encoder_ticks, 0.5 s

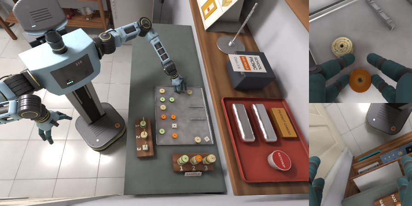R joints 143 70 -117 138 -61 93 132, 302 -218 273, 0 0 -100, -39 92 0, 112, tips 19 -66 131, 19 66 131, -19 66 131, -19 -66 131. L joints 89 95 -117 98 -124 27 -47, 479 560 48, 62 18 -77, 28 -96 0, 16, tips 19 16 130, 19 -16 130, -19 -24 131, -19 24 131. Torso joints 736. Base. Camera 765 -105 1027, -31 38 -87, 68 73 8
3676,2841,722,3622,1356,3111,3555,112,19,-66,131,19,66,131,-19,66,131,-19,-66,131,3061,3128,715,3164,637,2354,1509,16,19,16,130,19,-16,130,-19,-24,131,-19,24,131,736,0,0,2048

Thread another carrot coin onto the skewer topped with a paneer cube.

3675,2840,722,3621,1356,3111,3554,112,19,-66,131,19,66,131,-19,66,131,-19,-66,131,3184,3135,782,3364,588,2648,1650,15,19,16,130,19,-15,129,-19,-17,129,-19,17,129,736,0,0,2048
